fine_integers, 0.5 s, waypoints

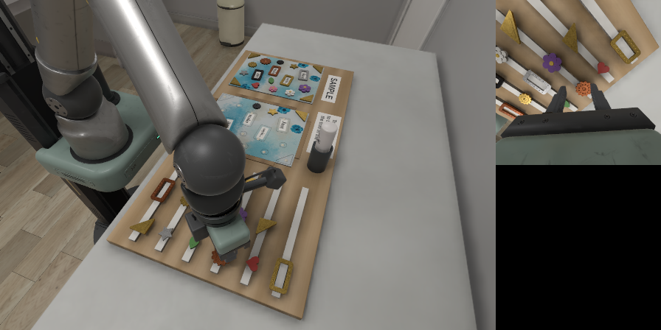R 493 -186 57, 0 1 -100, 75 -66 0, 47. Camera 592 -349 503, -21 59 -78, 94 34 1
49262,-18635,5662,-28613,-12856,-33,4657

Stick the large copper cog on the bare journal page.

49586,-20028,5483,-28646,-12877,-47,4657
